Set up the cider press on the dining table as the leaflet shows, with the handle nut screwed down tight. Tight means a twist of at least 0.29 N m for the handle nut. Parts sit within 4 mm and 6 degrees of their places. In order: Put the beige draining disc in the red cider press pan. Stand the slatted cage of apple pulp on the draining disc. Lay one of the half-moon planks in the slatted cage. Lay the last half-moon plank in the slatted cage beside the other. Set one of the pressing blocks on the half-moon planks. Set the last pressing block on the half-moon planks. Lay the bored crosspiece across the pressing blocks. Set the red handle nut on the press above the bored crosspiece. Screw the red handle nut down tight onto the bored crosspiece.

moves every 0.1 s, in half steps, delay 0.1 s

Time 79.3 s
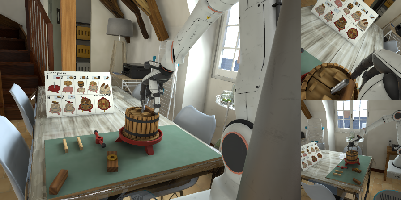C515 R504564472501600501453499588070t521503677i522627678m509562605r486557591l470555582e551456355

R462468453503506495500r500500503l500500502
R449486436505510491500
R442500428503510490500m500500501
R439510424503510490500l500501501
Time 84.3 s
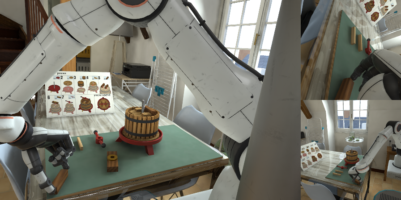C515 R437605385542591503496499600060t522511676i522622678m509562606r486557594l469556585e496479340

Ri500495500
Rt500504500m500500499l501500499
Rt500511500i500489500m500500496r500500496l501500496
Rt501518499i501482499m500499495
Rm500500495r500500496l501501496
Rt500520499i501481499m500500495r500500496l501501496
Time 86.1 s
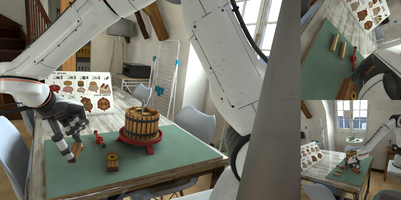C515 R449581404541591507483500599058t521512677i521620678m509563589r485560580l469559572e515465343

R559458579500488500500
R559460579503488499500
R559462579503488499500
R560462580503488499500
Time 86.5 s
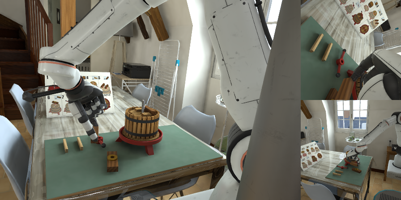C515 R461573422540591511474500597058t521512677i521620678m509563589r485560580l469559572e527460346

R559462579502488501500
R559462579502488501500
R559460579503488499500
R559462579503488499500
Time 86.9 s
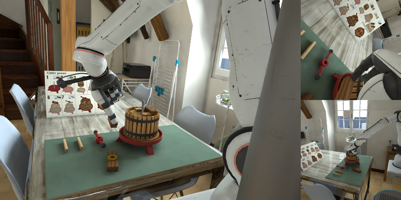C515 R472566438540591514466500594058t521512677i521620678m509563589r485560580l469559572e537457347

R559462579502488501500
R559464579502488501500
R557468578502488501500
R552480571503490499500
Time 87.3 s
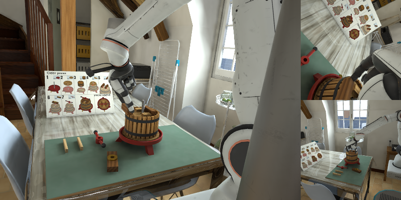C515 R483559455538591517458500591058t521512677i521620678m509563589r485560580l469559572e542456348

R544492560503492499500
R531506543502494501500
R518516524502496501500
R508516509
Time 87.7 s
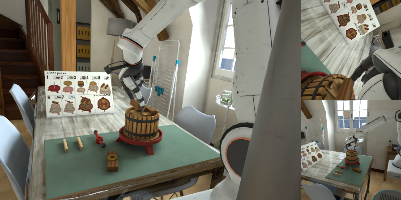C515 R490560465537591519454500589058t521512677i521620678m509563589r485560580l469559572e543456351

R503508502503498499500
hold
R501498498502500501500
hold
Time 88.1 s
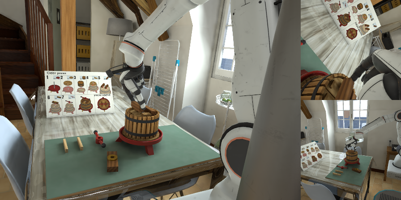C515 R490561466537591520453500588058t521512677i521620678m509563589r485560580l469559572e543457351

hold
R500506496501500498500
R495516493506498494500
R497520494506498494500
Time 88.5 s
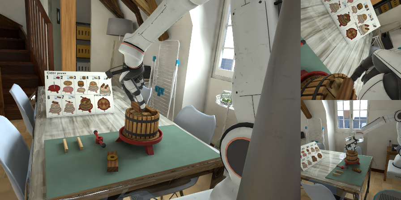C515 R490563466539590522453499588058t521512677i521620678m509563589r485560580l469559572e542457352

R501520498
R504516500
R503516499
R503510499
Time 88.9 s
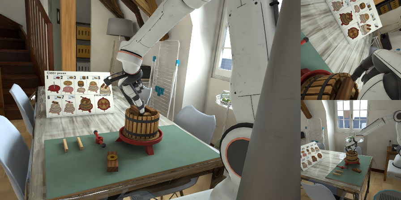C515 R490567466539589523452498588058t521512677i521620678m509563589r485560580l469559572e541457353

hold
hold
Rt501518499i502482499m500501500r500501499
Rt501509500i501491500r500501500
Rt500499500i499500500m500499500r500499500
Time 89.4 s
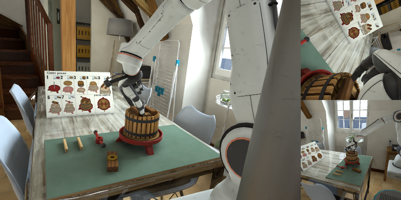C515 R490567466540589523452498588059t521512677i522620678m509564589r486560579l469559572e541457353

Ri499501500m500499500r500499500
Rt500498500i500501500
Rt500498500i500502500
Rt500497500i500503500
Rt500495500i500506500m500499507r500499506l500499502
Rt501495500i501504500m500499508r500499505l501497508
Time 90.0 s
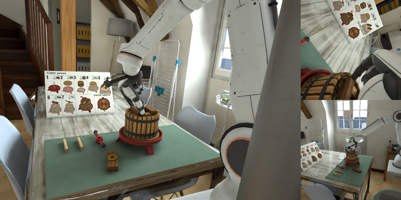C515 R490568466539589523452498588063t520509677i521625678m509563589r486559580l469559572e541457353

Rm500501510r500499510l501498505
Rt501499500m500500509r500499507l502497505
R501488498r500499506l501498504
R502470497m500500504r500500503
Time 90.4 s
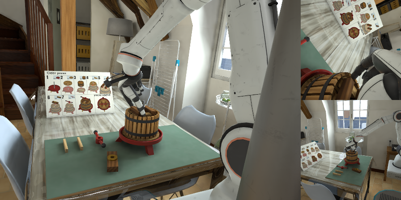C515 R490568466540589523452499588069t521505677i522628678m509562603r486557591l470555580e541457353

R495460484499504506500r500500502l500500502
R487460463496506511500l500500502
R479474440493508512500t500501500r500500501l500501502
R473490422492510514500
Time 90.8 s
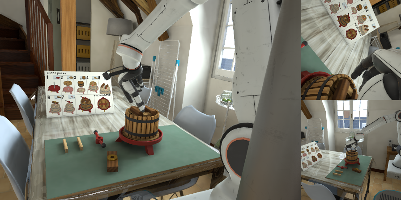C515 R487560458534592519456498590069t521505677i522628678m509562605r486557594l470555584e545455347

R477500434493508512500
R490500469
hold
hold
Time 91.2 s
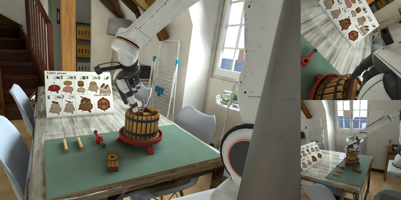C515 R484560449530594516459498591069t521505677i522628678m509562605r486557594l470556584e547454343

R503500499
Rt500499500i500501500m500500502
Rt500494501i503507501m499501519
Rt500487500i507510501m498516547
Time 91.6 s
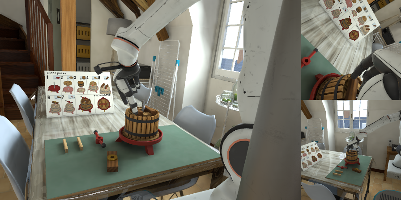C515 R484560449530594515459498591072t521503677i523631678m509561612r486557594l470556584e547455343

Rt500484499i508516499m499558564
Rt500486498i508509499m501573546
Ri505507499m502557518
Ri503504499m501532502
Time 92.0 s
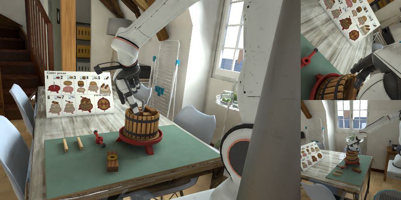C515 R484560449530594515459498591130t521485675i532645678m508627677r486557594l470556584e547455343

Rm500515500
Rt500501500i500499500m501500500
R497502489501502503500t500506502i500496500m500495500
R491510474499504506500t500509502i500498500m500495500
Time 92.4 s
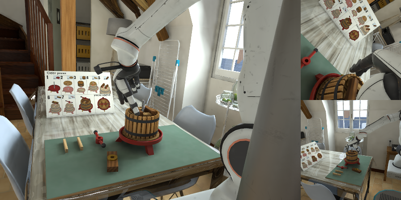C515 R483560449530594515459498591137t521485675i533643679m509645678r486557594l470556584e547454343

R487524458496506511500t500508501m500495500
R482538446494508515500i501505498
R477554434493510517500
R476564429494512519500i501507498
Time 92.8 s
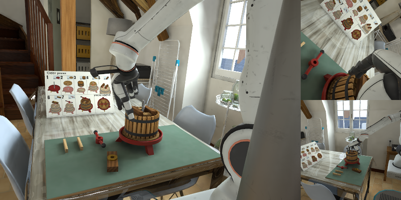C515 R480567439522597511464498593122t521494677i533636681m509639678r486557594l470556584e548454341

R478572430493512521500t500504501i500508498m500498500r500500499
R481578436493512521500t500501500m500499500r499500500
R487578454494510519500i500503498r499500500
R493574468495508518500t500498499m500501500r500500501
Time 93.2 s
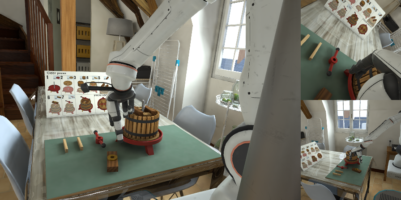C515 R474583425509599505473497596123t521496677i533643679m509637678r486557594l469556584e545455342

R498560483494506515500i500498499
R500544491496506511500t500501500
R502526497t500500501i500497500
R503510499t500500501
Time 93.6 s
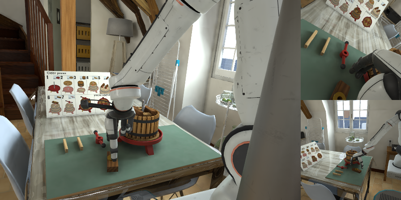C515 R473596421500600502478498597123t521495677i533640678m509638678r486557594l469556584e540456346

Rt500499500
hold
hold
R502508501
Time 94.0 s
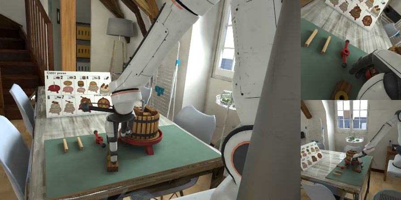C515 R473596421500600502478498598123t521494677i533638678m509638678r486557594l469556584e540456346

R502522501499502502500
R502534501
R502536501
R502534501
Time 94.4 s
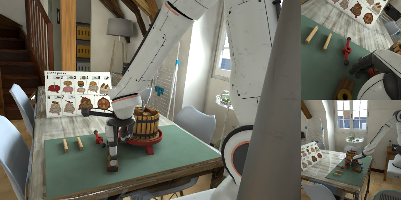C515 R473604421499600501479499598123t521494677i533638678m509638678r486557594l469556584e536458350

R502528501
R500518500
R501506498
hold
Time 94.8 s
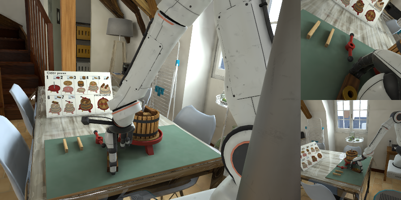C515 R473607421499600501479499598123t521494677i533638678m509638678r486557594l469556584e532459352

R503498499
Rm500499500
Rt500504500i500496500m500495500
hold
Rt500504500i500496500m500495500
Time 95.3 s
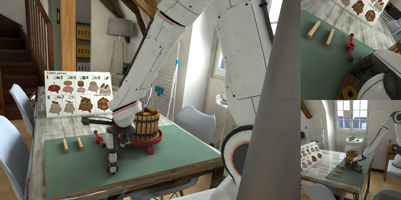C515 R473607421499600501479499598117t521497677i533635678m509635678r486557594l469556584e532459352

Rt500504500i500496500m500495500
Rt500504500i500496500m500495500
Rt500499500i500496500m500495500
Rt500501500i501500500m500499500r500500499
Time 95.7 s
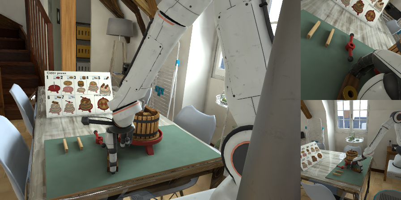C515 R473607421499600501479498598110t521500677i533631678m509630678r486557594l469556584e532459352

Rt500509501i500498500m500497500r500500498l501500499
Rt500517501i500494501m500495500r500500496l501501496
Rt501520501i499492501m500492500r500500496
Rt501518501r500500496l501501496
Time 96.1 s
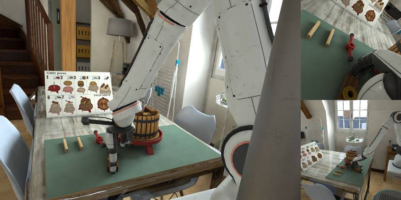C515 R473607421499600501479498598107t521502677i534630678m509630678r486557590l470556581e532459352

Ri500491500m500490499r500500496l501501497
Rr500501496l501501497
Rr500501496l500501497
hold
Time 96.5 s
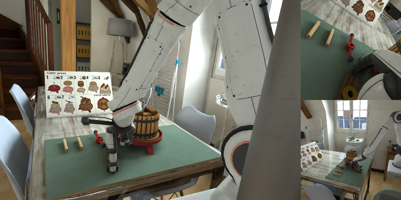C515 R473607421499600501479498598107t521501677i534629678m509629678r486558586l470558577e532459352

R502486501500504500500t500518501i499492501r500501496l500501497
R502466501500508500500
R502442501502516501500r499501497l500501497
R503426502502524501500
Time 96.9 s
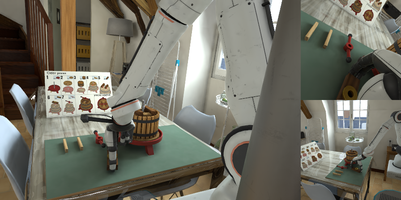C515 R473603422499600502483498599107t521501677i534630678m509629678r486558582l470559574e536457349

R504414505500532500500r499502498
R505408507498536499500
R507402511498536499500
R510402515498536499500
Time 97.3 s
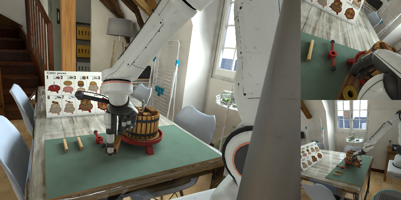C515 R474584423498600503508498600107t521501677i534629678m509629678r485560580l469560572e544455342

R514404524498538499500
R517408530498538499500
R523414541498538499500
R529418551499538497500
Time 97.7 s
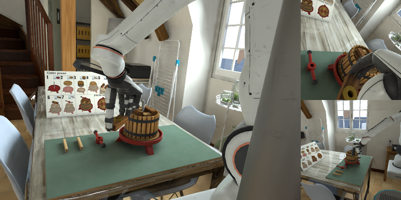C515 R477564428498600502535498594107t521501677i534629678m509629678r485560580l469559572e546454340

R534430561499538497500
R538444570498538499500
R543458578498538499500
R548468582501538498500
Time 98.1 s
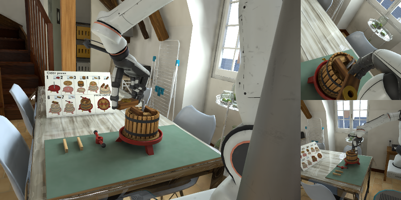C515 R483551442499600501560500580107t521501677i534629678m509629678r485560580l469559572e541456347

R548478585502536497500
R548484585501536498500
R545492578503534499500
R540502567503530499500
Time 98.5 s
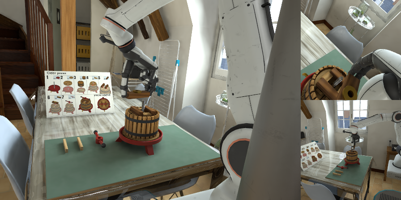C515 R493546460499600501580500561107t521501677i534629678m509629678r485560580l469559572e535461360

R529512546503524499500
R519522527501518498500
R509518512503510499500
R502508504503504499500
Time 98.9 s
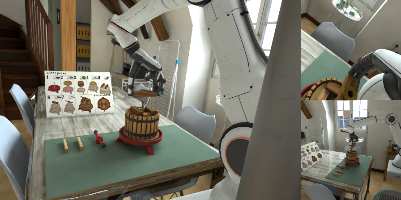C515 R498550469500600501589500546107t521501677i534629678m509629678r485560580l469559572e531465368

R501496498
hold
hold
R503502499
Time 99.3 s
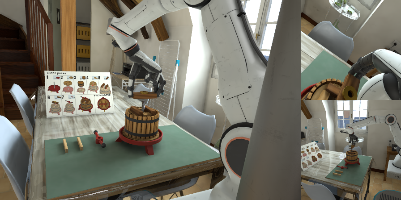C515 R498550470500600502589499546107t521501677i534629678m509629678r485560580l469559572e531465367

R504508498
R504514498
R504518498
R503524499
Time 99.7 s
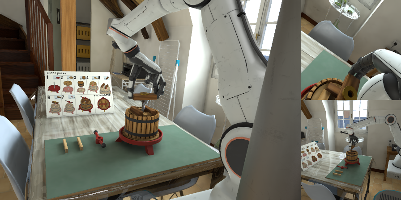C515 R498554470500600502589499546107t521501677i534629678m509629678r485560580l469559572e531465368

R503532499
R501534498
R502532497
R502522497500500500500
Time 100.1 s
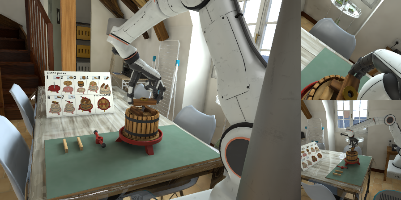C515 R498561470500600502589499546107t521501677i534629678m509629678r485560580l469559572e530466369

R503514499
R503508499
hold
hold
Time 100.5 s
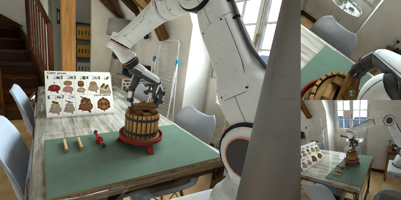C515 R498563470500600502589499546107t521501677i534629678m509629678r485560580l469559572e529467370

R501500498t500513501i500494500m500494500
Rt500504500i500498500m500498500
Rt500499500i500501500m500501500
Rt500499500i500501500m500501500
Rt500498500i500502500m500502500
Rt500498500i500502500m500502500
Rt500495500i500505500m500507500r500499502l500499502
Rt500497500i500505500r500499505l501497504
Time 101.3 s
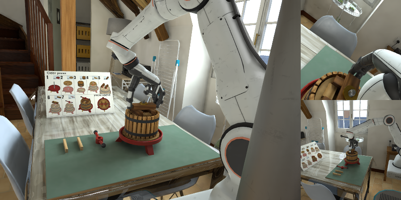C515 R498564470501600502589499546117t521496677i534634678m509634678r485560580l469559573e529467370

Rr500499505l502496506
R503498499i500502500r500498509l501498507
R503494499
R501476498r500499506l500501504
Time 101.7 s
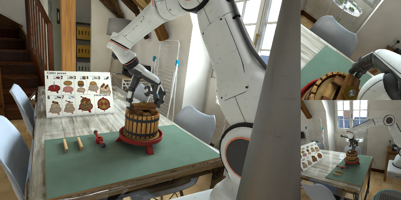C515 R498563470500600502589499546122t521495677i534638678m509638678r486557590l469556581e529467370

R497456498l500500503
R484440496r500500502
R472438496
R480460495l501500501
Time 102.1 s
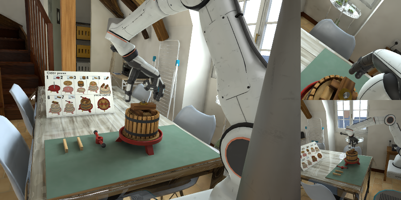C515 R495552469500600502589499546122t521495677i534638678m509638678r486557594l469556584e529466368

hold
hold
hold
hold
R501496498m500499500
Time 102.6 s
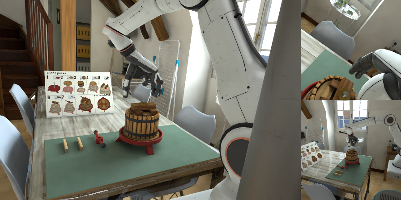C515 R494551469500600502589499546122t521495677i534638678m509638678r486557594l470556585e529466368

R492484498t500506500i500494500m500494500
R477474496500498500500t500512500i500489500m500488500
R454480492t500511500i500489500m500488500
R435494489t500511500i500489500m500488500
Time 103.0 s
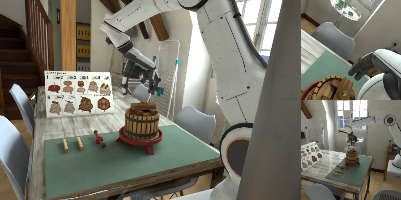C515 R488547468500600502589499547101t521506677i534628678m509627678r486557594l470556585e527467369

R416508487t500511500i500488500m500488500
R407520486498500499500t500510500i500489500m500488500
R405536485498498499500t500509500i500488500m500488500
R411548486t500510500i500488500m500488500
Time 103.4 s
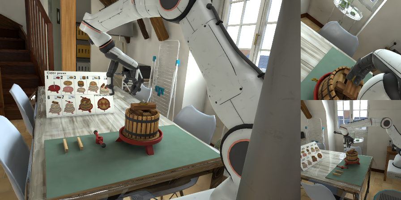C515 R469552465502600501588498547072t521518677i534613678m509611678r486557594l470556585e515475373

R425562487502498501500t500509500i500488500m500489500
R437578490t500509500i500494500m500495500
R454590492t500499500i500499500m500499500
R466596495501498503500t500504499i500496499m500496499r500500499l500500499
